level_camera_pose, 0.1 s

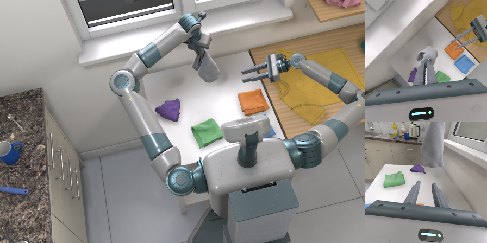R 171 1582 1213, -93 37 1, 1 0 100, 40. L -34 1386 1207, 12 95 28, 92 0 -38, 6. Base. Camera 2536, -7 85 52, 100 8 0
R543896553407537501501500600040 L491847552512595528592500462006 B500500500

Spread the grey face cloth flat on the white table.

L491846552512595528592500462005
